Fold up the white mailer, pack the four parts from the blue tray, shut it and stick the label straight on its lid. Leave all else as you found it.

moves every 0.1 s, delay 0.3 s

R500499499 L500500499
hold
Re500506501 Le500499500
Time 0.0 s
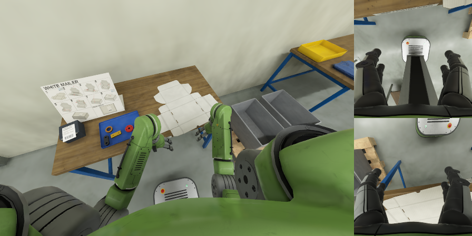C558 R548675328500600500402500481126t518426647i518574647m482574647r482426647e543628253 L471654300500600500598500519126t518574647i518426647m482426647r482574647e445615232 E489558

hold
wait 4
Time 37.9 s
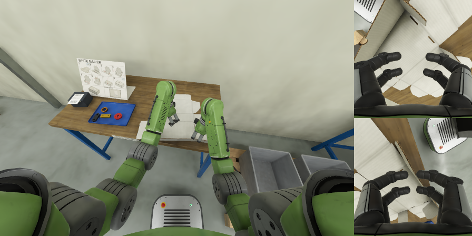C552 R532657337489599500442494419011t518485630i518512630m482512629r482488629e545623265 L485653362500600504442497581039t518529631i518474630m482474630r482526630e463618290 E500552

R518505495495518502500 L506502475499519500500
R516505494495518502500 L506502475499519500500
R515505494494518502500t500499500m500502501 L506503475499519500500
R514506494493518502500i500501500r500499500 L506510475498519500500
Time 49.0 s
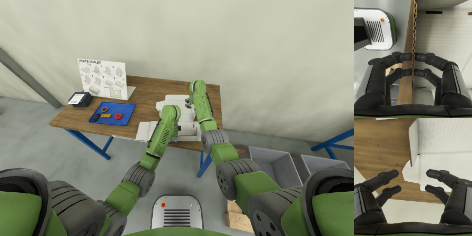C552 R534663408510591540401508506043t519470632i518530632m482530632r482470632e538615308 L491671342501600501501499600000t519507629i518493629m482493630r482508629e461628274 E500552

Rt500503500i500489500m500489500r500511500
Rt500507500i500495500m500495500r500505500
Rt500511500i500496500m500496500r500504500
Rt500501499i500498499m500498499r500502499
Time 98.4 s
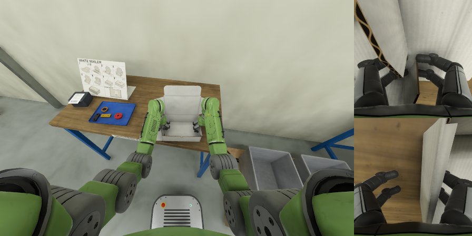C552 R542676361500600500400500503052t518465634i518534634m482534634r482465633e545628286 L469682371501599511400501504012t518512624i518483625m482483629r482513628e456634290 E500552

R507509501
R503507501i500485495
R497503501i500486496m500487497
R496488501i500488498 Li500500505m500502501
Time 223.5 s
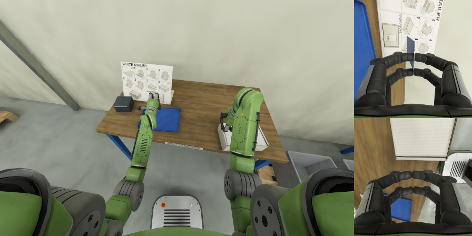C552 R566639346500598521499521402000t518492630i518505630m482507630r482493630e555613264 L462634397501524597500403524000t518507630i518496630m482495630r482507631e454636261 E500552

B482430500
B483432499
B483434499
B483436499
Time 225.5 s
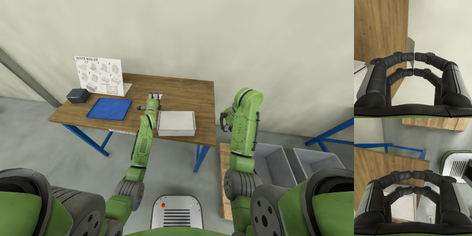C552 R565639346500598521498521402000t518492630i518505630m482507630r482494630e550613265 L462634397500524597500403524000t519507630i518496630m482495630r482507631e449636262 E500552

hold
hold
R488503514499500500500 L516502488497500500500
R475507530 L530505478494500500500
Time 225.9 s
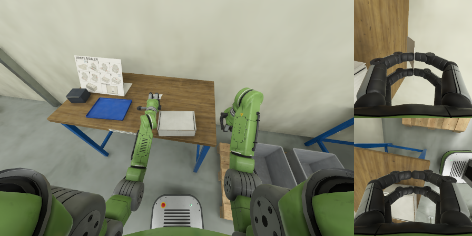C552 R566639346500598521499521402000t518492630i518505630m482507630r482494630e551613265 L462634397500524597500403524000t519507630i518496630m482495630r482507631e451636262 E500552

R468509538498500500500 L538507473492500500500
R468509538 L538507474492500500500
R468508538499500500500 L538506474492500500500
R468508538499500500500 L538506473492500500500
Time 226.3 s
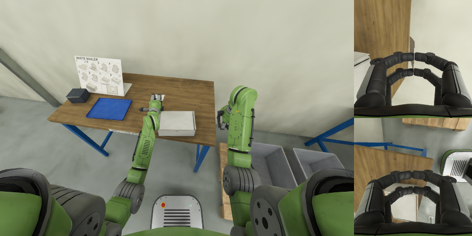C552 R559641354501598519499519402000t518492630i518505630m482507630r482494630e550612274 L470635392500529596500404529000t519507630i518496630m482495630r482507631e452636259 E500552

R468508537499499500500 L539506472492500500500
R468509537499499501500 L539507472492500500500
R469509538 L538507473491501500500
R470507536500500500500 L536506475492501500500
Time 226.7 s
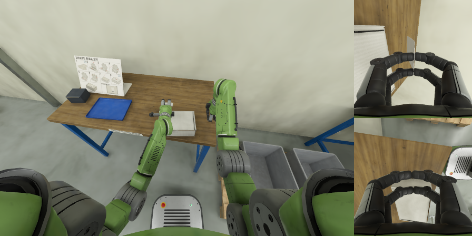C552 R548645367501599516499516401000t518492630i518505630m482507630r482494630e547611285 L484638382500538592500408538000t519507630i518496630m482495630r482507631e453636256 E500552

R480504522500500500500 L524504484495500500500
R492501508
L501499498
hold
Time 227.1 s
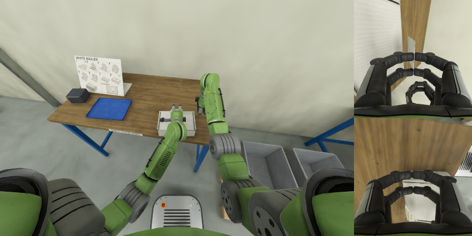C552 R536649383500599513499513401000t518492630i518505630m482507630r482494630e542606300 L499641371501548588501412548000t519507630i518496630m482495630r482507631e456634256 E500552

hold
L499499499
L500504499
L502513498
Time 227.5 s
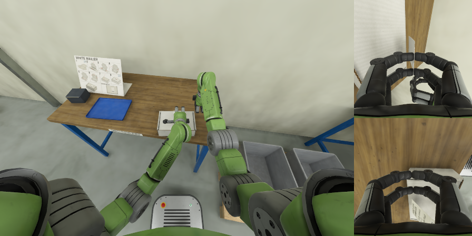C552 R534649385500599514499514401000t518492630i518505630m482507630r482494630e541606301 L502641370500550587500413550000t519507630i518496630m482495630r482507631e457634256 E500552

L503516498
Re500494499 L502509498e500503500
Le500500501
R491501498 L500501497
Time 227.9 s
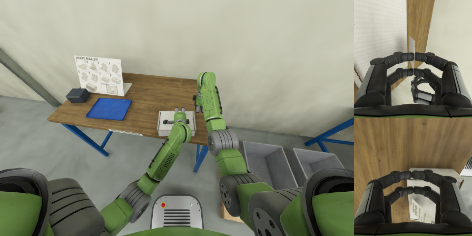C552 R534649385500599514499514401000t518492630i518505630m482507630r482494630e541606301 L502644369500550587500413550000t519507630i518496630m482495630r482507631e457634256 E500552

R472507498 L500508494
R454512498 L500513492
R446515498 L499514491
R446515498e476497502 L499511492e498503496
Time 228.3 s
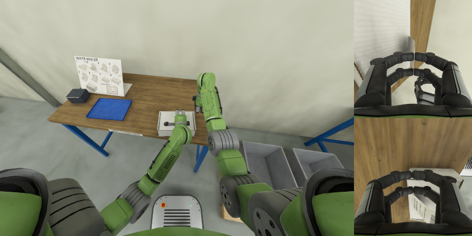C552 R533650385500599514499514401000t518492630i518505630m482507630r482494630e540605301 L502647369500550587500413550000t519507630i518496630m482495630r482507631e457636255 E500552

R450515498 L499506495e498502497
R460516497 Lt499486490i501522483m501522483r501474477
R477518498
R493516499
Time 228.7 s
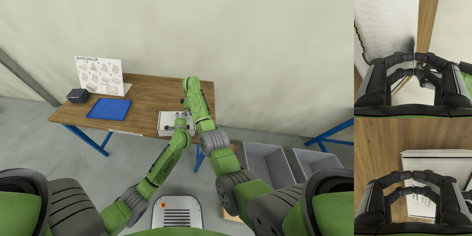C552 R513656385501599513499513401000t518492630i518505630m482507630r482494630e532606302 L503652366500550587500413550000t519507630i518496630m482495630r482507631e455637253 E500552

R501509499
R502504498
hold
L500497499
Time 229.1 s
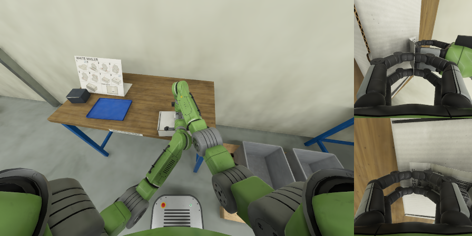C552 R502663384500599514499514401000t518492630i518505630m482507630r482494630e527606303 L503654366500550587500413550000t518507630i518496630m482495630r482507631e455637252 E500552

Lt500491494i501515490m501514491r501483487
Lt500499499i500503499m500503499r500496498
Lt500501500i500499500m500499500r500501500
Lt500502500i500499500m500499500
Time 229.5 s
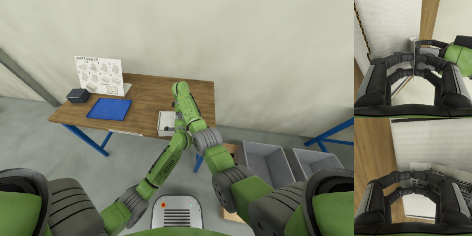C552 R502663385500599513499513401000t518492630i518505630m482507630r482494630e526606303 L502653366500550587500413550000t518507630i518495630m482495630r482507631e455637252 E500552

Lt500502499i500499499m500498499r500502499
Ri500498499m500499499 Lt500502499i500498499m500498499r500502499
Lt500505500i500493500m500493500r500505500
Rr500501499 Lt501504500m500493500r500504500
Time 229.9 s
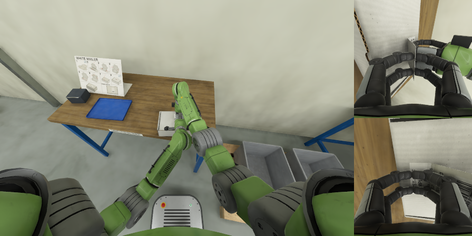C552 R502663384500599513499513401000t518492630i518505630m482506630r482494630e527607303 L503653366500550587500413550000t518509631i518494631m482494631r482509631e455637252 E500552

Lt501502500m500493500
hold
Rr500502499
Lm500499501
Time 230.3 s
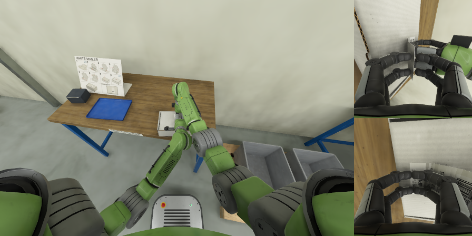C552 R502664384500599514499514401000t518492630i518505630m482507630r482494630e527607302 L503653366500550587500413550009t518514630i518489630m482488630r482512631e455637252 E500552

hold
L499499495i500499500
L496496480
L489493467t500503501i500497500m500498500r500503500
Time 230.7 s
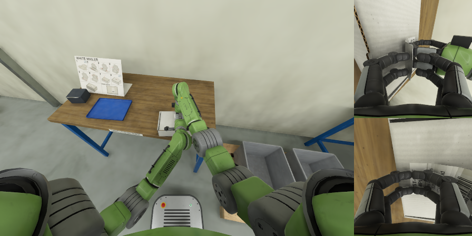C552 R503664384500599514499514401000t518492630i518505630m482507629r482493630e527607302 L503653366500550587500413550011t519514630i518487631m482484630r482513631e455637252 E500552

L476490468m500499499
Rm500498499 L463489477t500503500i500497500r500504500
L456489483t500504500i500496500m500498500r500504500
R500500497 L455489484t500503500i500497500
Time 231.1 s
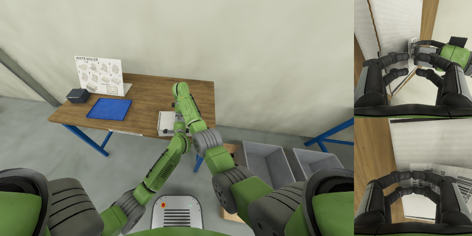C552 R502664384500599514499514401000t518492630i518505630m482507629r482493630e527607302 L500652359501550587500413550013t519514630i518486631m482483631r482514631e451638247 E500552

R500500488t500501499 L455489484t500505500i500495500m500495500r500505500
R500499479 L456489484t500502500i500498500m500498500r500502500
R500499474 L456489484t500505500i500494500m500495500r500506500
R500499473 L456488484t500502500i500498500m500498500r500502500
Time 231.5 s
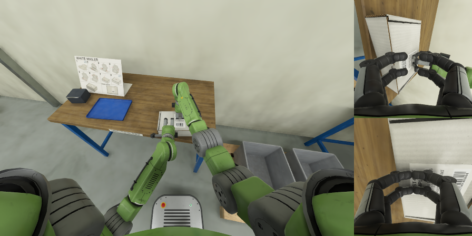C552 R503664384500599514499514401000t518492630i518505630m482507629r482493630e527607302 L484647351501550587500413550021t519519631i518482631m482481631r482518631e442636235 E500552

R500499474 L456488484t500506500i500494500m500494500r500506500e508496471
R500499475e504508480 L460490485m500495500e514501477
R501500475e504506480 L476494491e511504488
R501499475 L491497497e505502497
